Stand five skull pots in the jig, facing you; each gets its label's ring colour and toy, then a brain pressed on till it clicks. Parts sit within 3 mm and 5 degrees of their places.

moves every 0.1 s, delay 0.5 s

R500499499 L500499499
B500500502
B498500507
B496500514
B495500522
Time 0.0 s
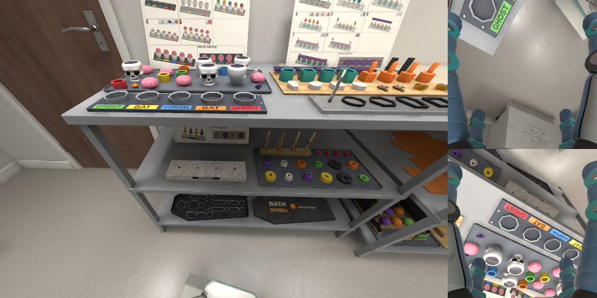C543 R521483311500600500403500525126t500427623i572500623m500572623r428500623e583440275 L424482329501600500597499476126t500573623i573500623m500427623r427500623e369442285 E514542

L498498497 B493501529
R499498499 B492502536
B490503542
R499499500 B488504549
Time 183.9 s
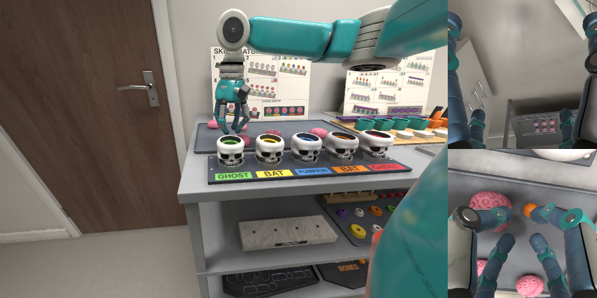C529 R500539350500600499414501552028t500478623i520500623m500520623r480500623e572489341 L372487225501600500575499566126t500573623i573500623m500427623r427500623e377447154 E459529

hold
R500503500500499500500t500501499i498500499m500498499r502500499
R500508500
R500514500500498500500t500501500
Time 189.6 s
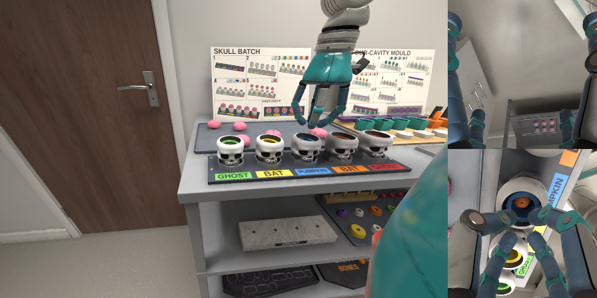C529 R544526330500600500457500410020t500484623i517500623m500517623r483500623e607440313 L372487225501600500575499566126t500573623i573500623m500427623r427500623e377447155 E459529

R474498546500512500500t500483500r482500500e488559535
R468499555500515500500i512500500e476558537
R466499558501516500500e464552535
R465501558501516499500e456544531
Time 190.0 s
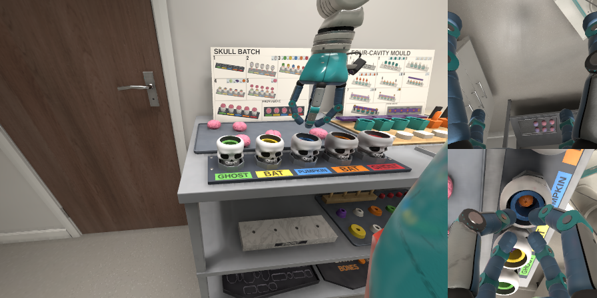C529 R542526333500600500454500411028t500479623i520500623m500520623r480500623e607446316 L372487225501600500575499566126t500573623i573500623m500427623r427500623e377447155 E459529

R466506558500516500500e450534527
R468517555501515500500
R471527550501513500500
R478526538501510500500
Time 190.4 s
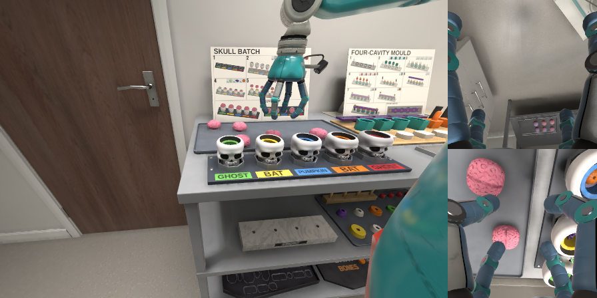C529 R531527353499600499439499421061t500463623i536500623m500537623r463500623e601465328 L372487225501600500575499566126t500573623i573500623m500427623r427500623e377447154 E459529

R488519523502506500500
R495509511502503500500
hold
hold
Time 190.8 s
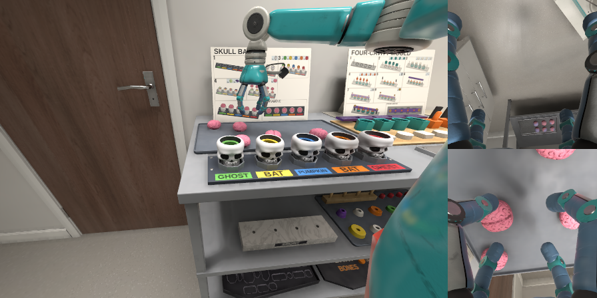C529 R516532377500600499422499437062t500462623i538500623m500538623r462500623e581481339 L372487225501600500575499566126t500573623i573500623m500427623r427500623e377447154 E459529

hold
R501503499
R500507499
R500514498
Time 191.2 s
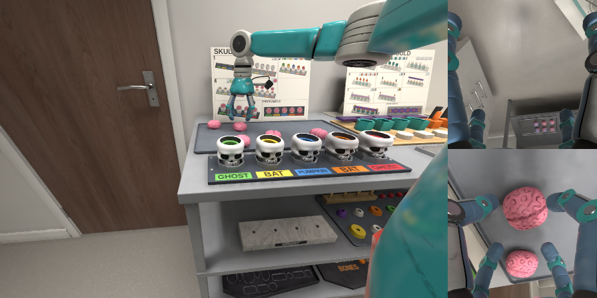C529 R511539386500600499418500443062t500462623i538500623m500538623r462500623e568487342 L372487225501600500575499566126t500573623i573500623m500427623r427500623e377447154 E459529

R501518497
R501516497
R500510498t500504500i496500500m500495500r504500500
R500504499t500512500i488500500m500488500r512500500
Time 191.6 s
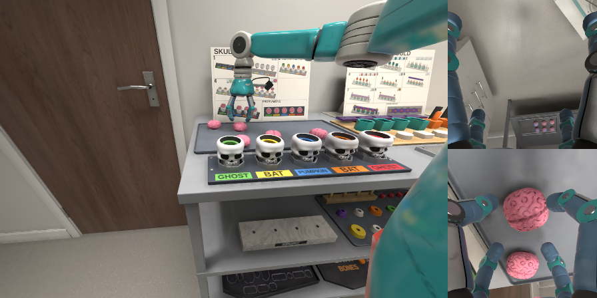C529 R511541386500600500418500443062t500462623i538500623m500538623r462500623e568488342 L372487225501600500575499566126t500573623i573500623m500427623r427500623e377447154 E459529

Rt500512500i488500500m500488500r512500500
Rt500512500i487500500m500488500r512500500
Rt500503498i496500498m500494498r504500498
Rt500508496i488500495m500486494r512500495
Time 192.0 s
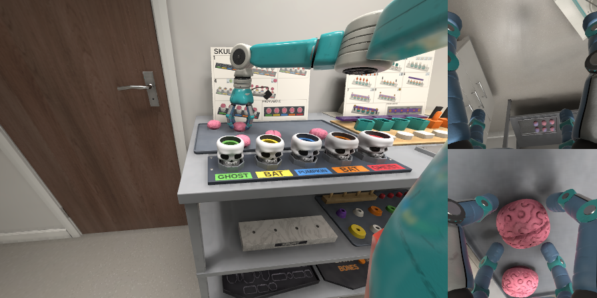C529 R511548385500600500418500443061t500463623i537500623m500537623r463500623e568491341 L372487225501600500575499566126t500573623i573500623m500427623r427500623e377447154 E459529

Rt500513493i480500491m500479490r519500491
Rt500514494r519500492
R501497500m500480492
R501490499
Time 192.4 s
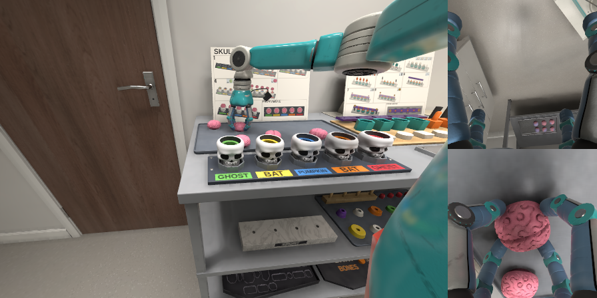C529 R511549385500600500418500443048t500470625i531500625m500531625r469500625e568491341 L372487225501600500575499566126t500573623i573500623m500427623r427500623e377447155 E459529

R502480497
R507465489
R513456478500501500500
R523462464500502500500
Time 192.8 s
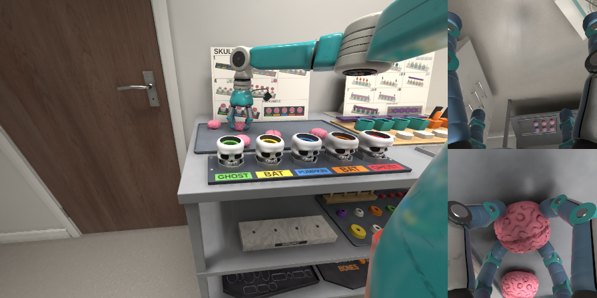C529 R511549385500600500418500443046t500471623i530500623m500530623r470500623e568491341 L372487225501600500575499566126t500573623i573500623m500427623r427500623e377447154 E459529

R530474453500502500500e546476486
R533487446500502500500e550472480
R534495444499502500500
R534499443499502500500
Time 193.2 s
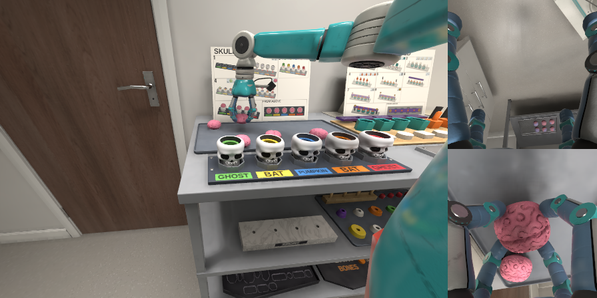C529 R513538382500600500417500444046t500471623i530500623m500530623r470500623e572488341 L372487225501600500575499566126t500573623i573500623m500427623r427500623e377447154 E459529

R534500443499502500500
R532500446499502500500
R528499452499502500500
R520499465499502500500
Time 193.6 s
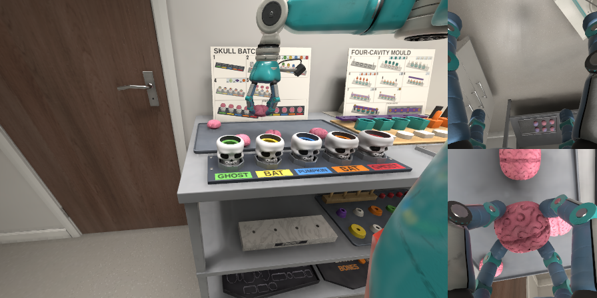C529 R525528361500600501416501446046t500471623i530500623m500530623r470500623e590476336 L372487225501600500575499566126t500573623i573500623m500427623r427500623e377447155 E459529

R513499478
R507499490
hold
hold
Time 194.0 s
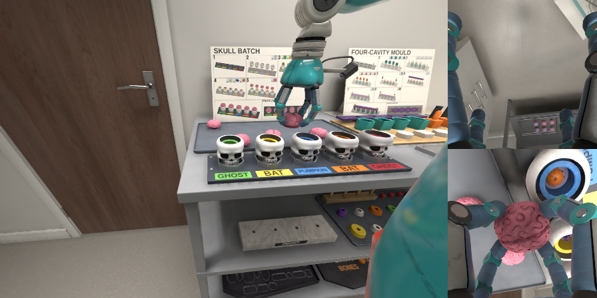C529 R539528338500600501414501449046t500471623i530500623m500530623r470500623e606457322 L372487225501600500575499566126t500573623i573500623m500427623r427500623e377447155 E459529

hold
R500503500
R500507500
R501509500
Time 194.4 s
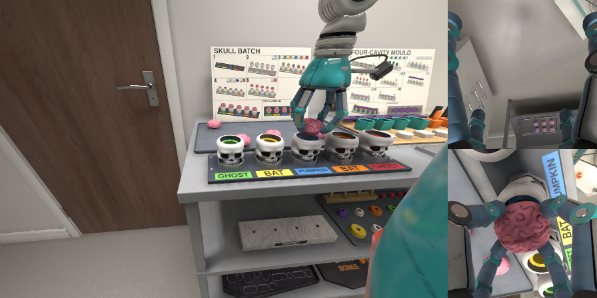C529 R544528330500600501414500450046t500471623i530500623m500530623r470500623e607442314 L372487225501600500575499566126t500573623i573500623m500427623r427500623e377447155 E459529

R501508500
R500507499
R500507499
R501507500
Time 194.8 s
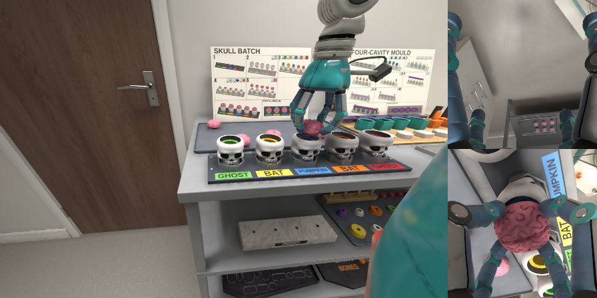C529 R544530330500600500414500450046t500471623i530500623m500530623r470500623e607443314 L372487225501600500575499566126t500573623i573500623m500427623r427500623e377447155 E459529

R501509500
R501510500
R500510500
hold
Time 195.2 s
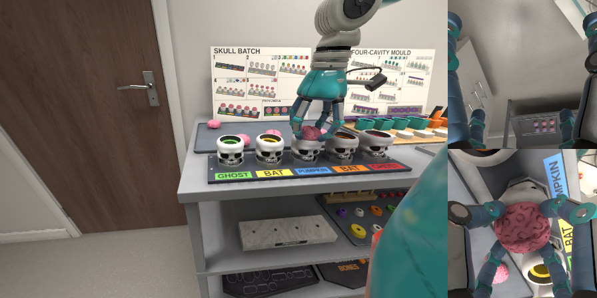C529 R544533330500600500414500450046t500471622i530500623m500530623r470500622e607446316 L372487225501600500575499566126t500573623i573500623m500427623r427500623e377447155 E459529

hold
R501506500
R501503500t500510497i485500496m500485496r514500496
R501502500t500503499i495500499m500495499r505500499
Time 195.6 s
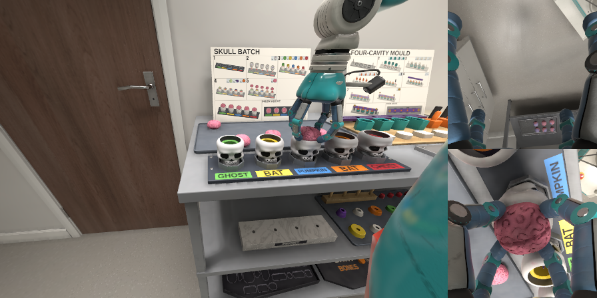C529 R544534330500600501414501450046t500471622i530500622m500530622r471500622e607447317 L372487225501600501575499566126t500573623i573500623m500427623r427500623e377447155 E459529

R500501500t500499500i501500500m500501500r499500500
R500499500t500498500i502500500m500501500r498500500
R501496500t500497500i503500500m500502500r497500500
R501490499t500496500i503500500m500503500r497500500
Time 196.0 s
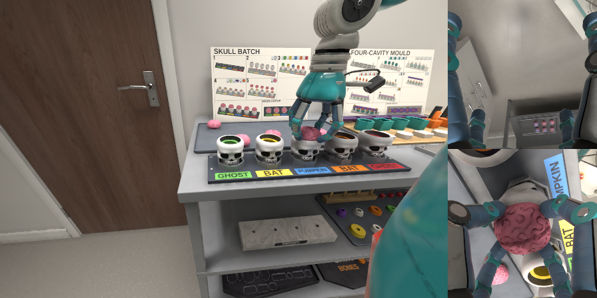C529 R544534330500600501414501450046t500470622i530500622m500530622r471500622e607447317 L372487225501600500575499566126t500573623i573500623m500427623r427500623e377447155 E459529

R499483500m500503500
R494476503500499500500i502500500r498500500
R488473508500498500500t500498500i502500500m500503500r497500500
R476481517500496500500t500498501i503500501m500503501r497500501
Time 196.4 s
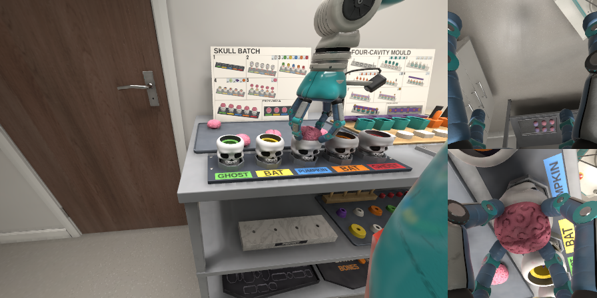C529 R544533330500600500414500450050t500468622i532500622m500532622r468500622e607447317 L372487225501600500575499566126t500573623i573500623m500427623r427500623e377447155 E459529

R464494525500494501500
R456509531500492501500r498500501e470579545
R451520533500491500500t500499500e455568540
R453528530500492499500e453554529
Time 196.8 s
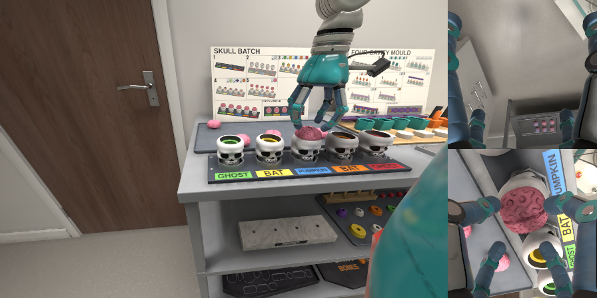C529 R542526331500600500414500449057t500465622i535500622m500535622r466500622e607443315 L372487225501600500575499566126t500573623i573500623m500427623r427500623e377447155 E459529

R459533526501493500500e456541519
R472527519501495500500e470527510
R483517511501497500500
R492507505
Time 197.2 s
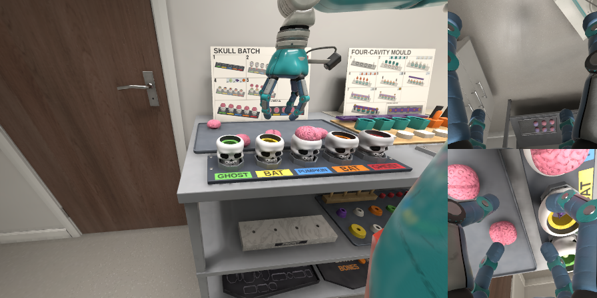C529 R526526342499600499420499440061t500463623i537500623m500537623r463500623e600468329 L372487225501600500575499566126t500573623i573500623m500427623r427500623e377447154 E459529

R498501501
hold
hold
R501503500
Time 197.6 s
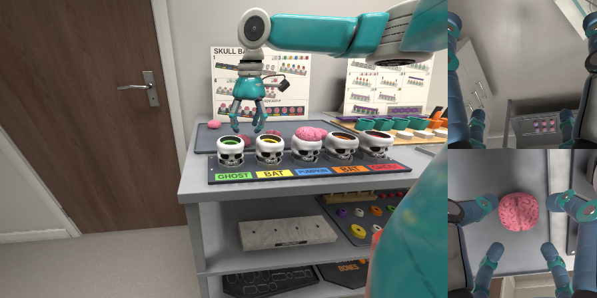C529 R511538353501600499425500433062t500462623i537500623m500538623r462500623e582487338 L372487225501600500575499566126t500573623i573500623m500427623r427500623e377447154 E459529

R501508500
R501514499
R501518499
R501516499
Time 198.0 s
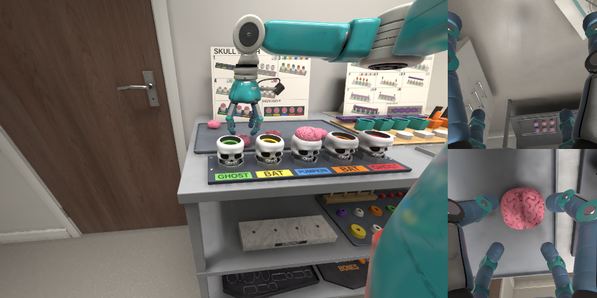C529 R509539354500600500426500433062t500462623i537500623m500538623r462500623e580488339 L372487225501600500575499566126t500573623i573500623m500427623r427500623e377447154 E459529

R501511499t500504500i496500500m500496500r504500500
R501504499500500501500t500512500i488500500m500488500r512500500
Ri488500500m500488500r512500500
Rt500512500i488500500m500488500r512500500
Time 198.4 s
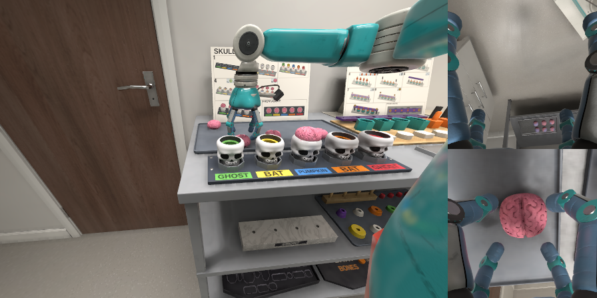C529 R510545354500600500426500433062t500462623i537500623m500538623r462500623e580491338 L372487225501600500575499566126t500573623i573500623m500427623r427500623e377447154 E459529

Rt500502499i496500498m500495498r505500498
Rt500507497i488500495m500487495r512500495
Rt500512494i481500491m500480491r520500491
Rt500513495i480500492
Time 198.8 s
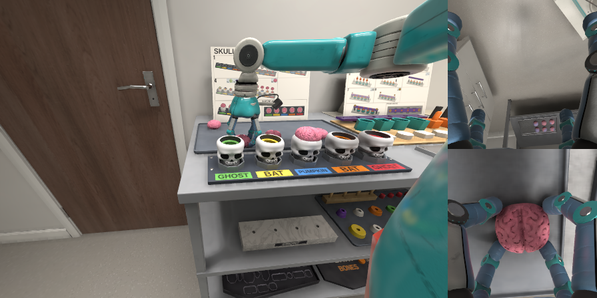C529 R510549353500600500426500433050t500469623i532500623m500532623r468500623e580493338 L372487225501600500575499566126t500573623i573500623m500427623r427500623e377447154 E459529

R500497500
R500491500
R502481499500501500500
R510464495500507500500
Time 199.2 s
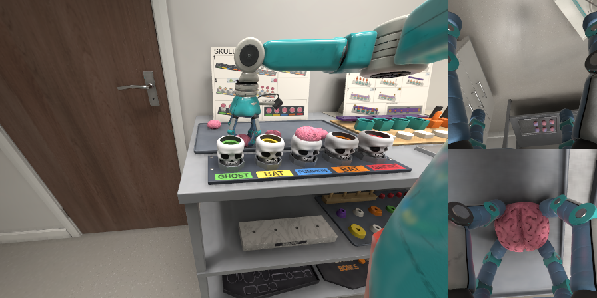C529 R510549353500600500426500433047t500470623i530500623m500530623r470500623e580492338 L372487225501600500575499566126t500573623i573500623m500427623r427500623e377447154 E459529

R521451492500515500500
R536452487500527500500
R548461482500536500500
R550477480500538500500
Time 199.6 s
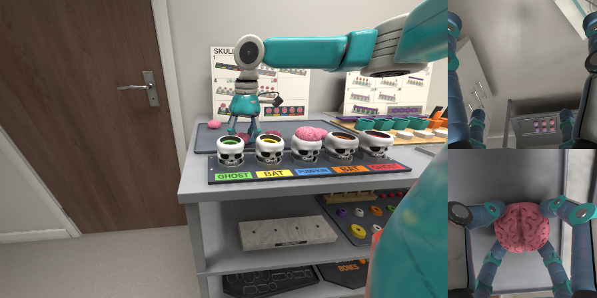C529 R510546354500600500426500433046t500471623i529500623m500530623r470500623e580492338 L372487225501600500575499566126t500573623i573500623m500427623r427500623e377447154 E459529

R547491481499537500500
R545497483499535500500
R543498483499534499500e511418456
R543498483499533500500e499427455
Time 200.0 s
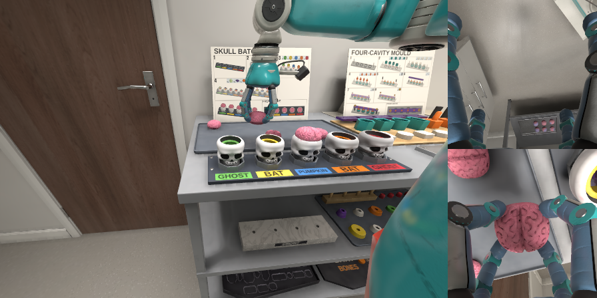C529 R524526348500600501406500466046t500471623i529500623m500530623r470500623e595475333 L372487225501600500575499566126t500573623i573500623m500427623r427500623e377447154 E459529

R545500484500535500500
R548504483500536500500
R542508485500531500500
R528511489500522500500
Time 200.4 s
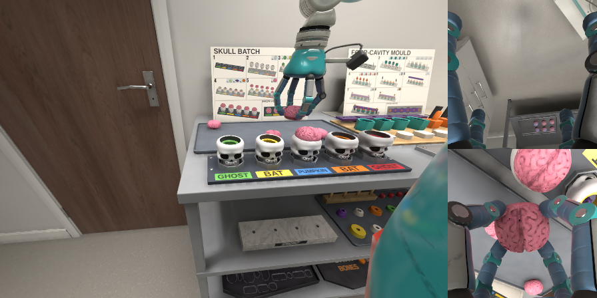C529 R542524341500600501401500512046t500471623i529500623m500530623r470500623e606454320 L372487225501600500575499566126t500573623i573500623m500427623r427500623e377447154 E459529

R515509494499512500500
hold
R501500500
hold
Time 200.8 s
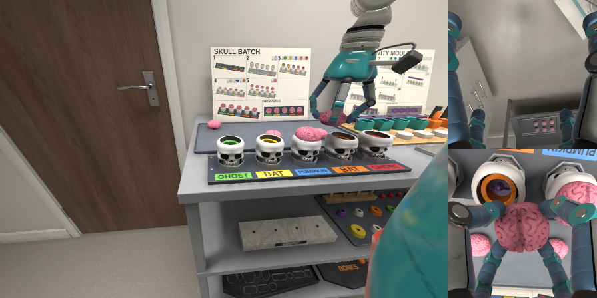C529 R561526334500600501421500561046t500471623i529500623m500530623r470500623e605427301 L372487225501600500575499566126t500573623i573500623m500427623r427500623e377447155 E459529

hold
R500501499
R499505499
R499507498
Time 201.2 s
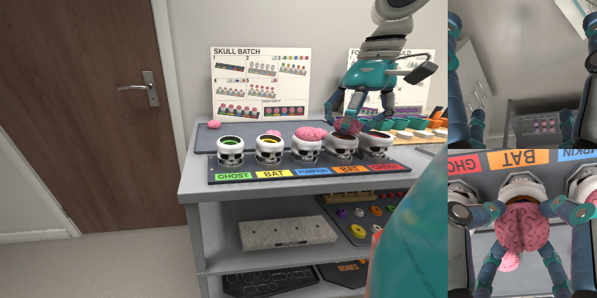C529 R567529332500600500431500572046t500471623i529500623m500530623r470500623e604423297 L372487225501600500575499566126t500573623i573500623m500427623r427500623e377447154 E459529

R500508499
R500508500
R500507500
R501506499
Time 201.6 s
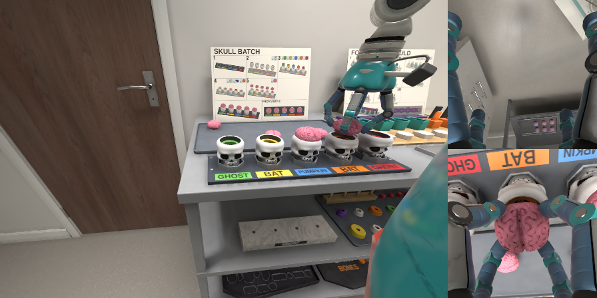C529 R567530332500600500431500572046t500471623i529500623m500530623r470500623e604424299 L372487225501600500575499566126t500573623i573500623m500427623r427500623e377447155 E459529

R501508500
R501510500
R500510500
hold
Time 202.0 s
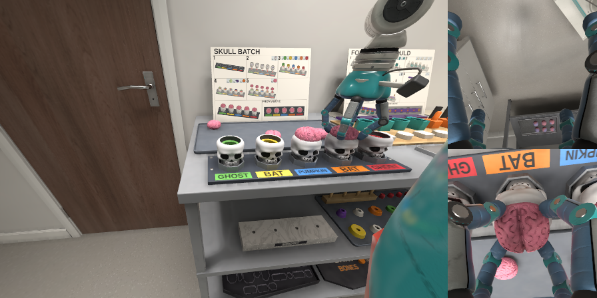C529 R567533332500600500431500572046t500471623i529500623m500530623r470500623e604426302 L372487225501600500575499566126t500573623i573500623m500427623r427500623e377447155 E459529

R501509500
hold
hold
R501506500
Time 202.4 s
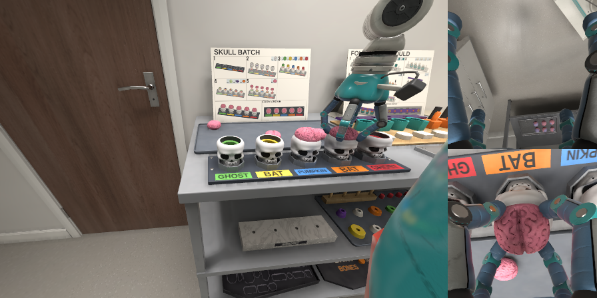C529 R567534332500600501431500572046t500471623i529500622m500529622r470500622e604426303 L372487225501600501575499566126t500573623i573500623m500427623r427500623e377447155 E459529

R501503500t500509497i486500496m500486496r514500496
R501502500t500503499i495500499m500495499r505500499
R501501499t500499500i501500500m500501500r499500500
R501499499t500498500i502500500m500502500r498500500
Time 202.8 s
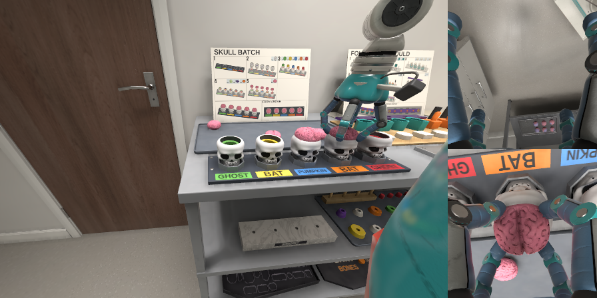C529 R567534332500600501431500572046t500471623i529500622m500529622r470500622e604426303 L372487225501600501575499566126t500573623i573500623m500427623r427500623e377447155 E459529

R501496500t500497500i503500500m500503500r497500500
R501489501t500496500i503500500m500503500r496500500
R501481504t500495500i505500500m500505500r495500500
R504475515m500504501r496500501
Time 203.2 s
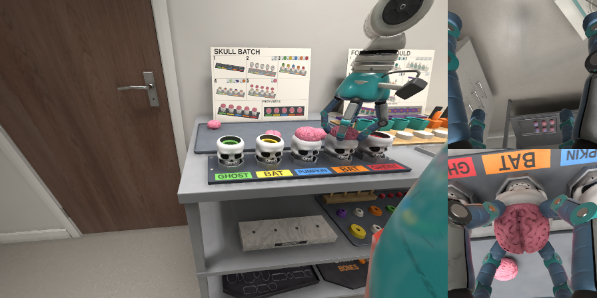C529 R567534332500600500431500572047t500470623i530500622m500530622r469500622e604426302 L372487225501600500575499566126t500573623i573500623m500427623r427500623e377447155 E459529

R507475529i504500501
R510491544
R512510556t500499500m500501500
R513528558
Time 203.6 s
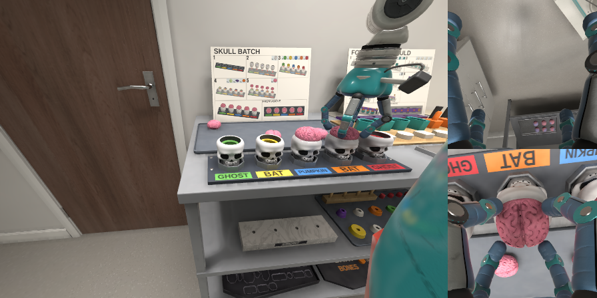C529 R567531332500600500431500572054t500466623i533500622m500534622r466500622e604425300 L372487225501600500575499566126t500573623i573500623m500427623r427500623e377447154 E459529

R512535552
R509530537
R505519522
R503509510
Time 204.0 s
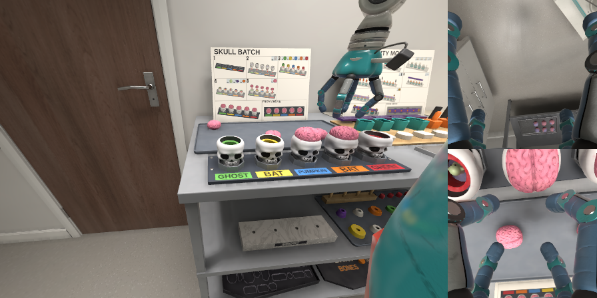C529 R570525347500600500431500572061t500463623i537500623m500537623r463500623e605426300 L372487225501600500575499566126t500573623i573500623m500427623r427500623e377447155 E459529

R501502503
hold
hold
R501503499
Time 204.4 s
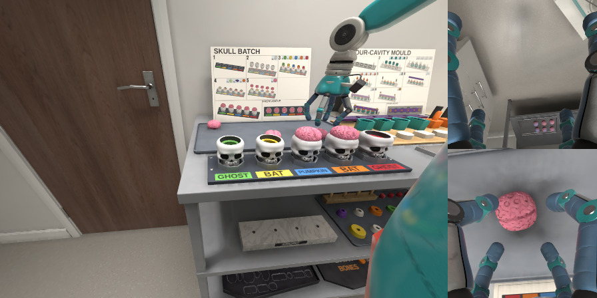C529 R574538367500600499431500572062t500463623i538500623m500538623r462500623e608445314 L372487225501600500575499566126t500573623i573500623m500427623r427500623e377447154 E459529

R502508499
R503514499
R503518499
R503515499
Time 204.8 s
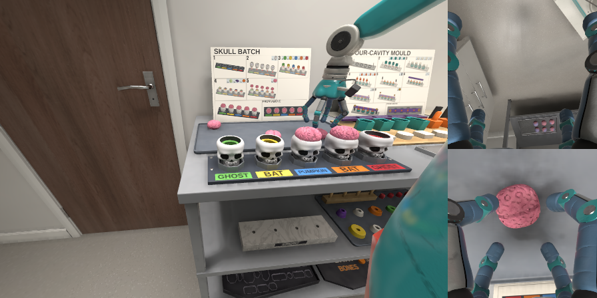C529 R575539368500600500431500572062t500463623i538500623m500538623r462500623e608448316 L372487225501600500575499566126t500573623i573500623m500427623r427500623e377447154 E459529

R502510499t500503501i495500500m500496500r504500500
R501504499t500511501i488500500m500488500r512500500
Rt500511500i487500500r512500500
Rt500512500i488500500m500488500r512500500
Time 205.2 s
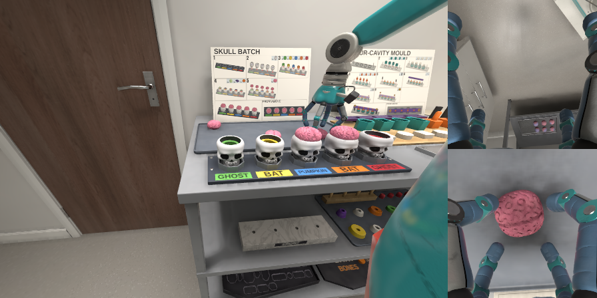C529 R576544368500600500431500572062t500463623i538500623m500538623r462500623e608450317 L372487225501600500575499566126t500573623i573500623m500427623r427500623e377447155 E459529

Rt500503498i495500498m500496498r504500498
Rt500508496i487500494m500488495r512500495
Rt500513493i480500490m500481491r519500491
Rt500514494m500481492r520500492
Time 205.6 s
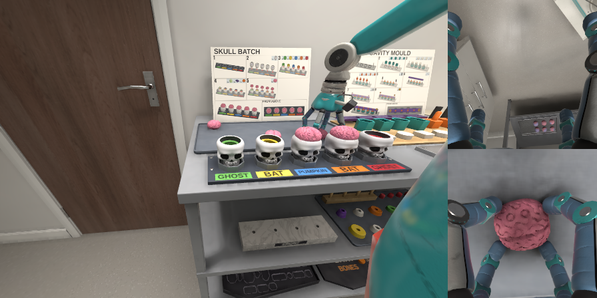C529 R576548368500600500431500572050t500468624i532500624m500532623r468500623e608453318 L372487225501600500575499566126t500573623i573500623m500427623r427500623e377447155 E459529

R500497500t500513495i481500492
R501489499i481500493r519500493
R502478498500497500500m500482493
R504463490501488500500
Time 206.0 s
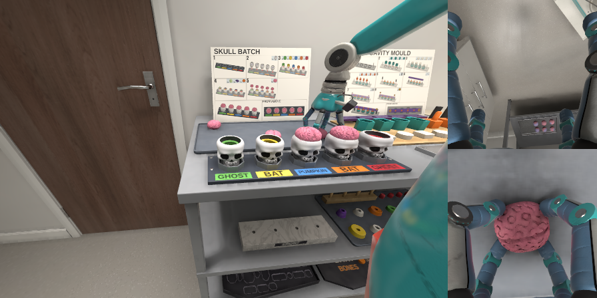C529 R576548368500600500430500572047t500470623i530500623m500530623r470500623e608453318 L372487225501600500575499566126t500573623i573500623m500427623r427500623e377447154 E459529

R507454481501478500500
R511463470500466500500
R515478462499455500500
R517490459499450500500
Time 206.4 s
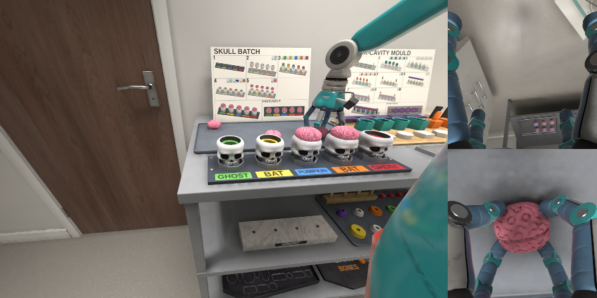C529 R576546368500600500430500572046t500471622i529500623m500530622r470500623e608452318 L372487225501600500575499566126t500573623i573500623m500427623r427500623e377447154 E459529

R517496459500450501500
R516499460500452501500
R514499464500456500500
R510499473500467500500
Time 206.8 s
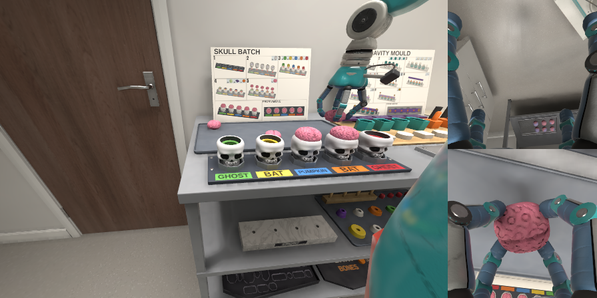C529 R580530358500600501408500538046t500471622i529500623m500530622r471500623e607435308 L372487225501600500575499566126t500573623i573500623m500427623r427500623e377447155 E459529

R507499483500479500500
R504499492499489500500
hold
hold
